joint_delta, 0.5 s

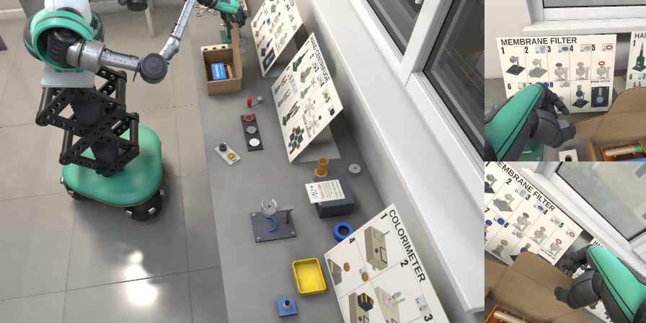R joints 75 13 -48 86 21 -89 46, 652 -26 1021, 20 -1 -98, 98 -1 20, 21, tips 15 29 125, 24 65 125, 6 64 126, -10 41 66, -21 39 59. L joints 52 29 -23 93 44 -71 49, 654 143 962, 12 -56 -82, -98 -20 -1, 11, tips 15 -29 124, 15 -65 126, 6 -44 74, -10 -40 66, -21 -39 60. Torso joints 219. Base. Camera 462 -1426 1933, 9 61 -78, 99 -16 -1

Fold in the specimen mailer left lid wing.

R500500500500500500500481t500510500i500490500m500489500l499500499 Lt500500500i500500500m500500499r500500500l501500500 B500500500
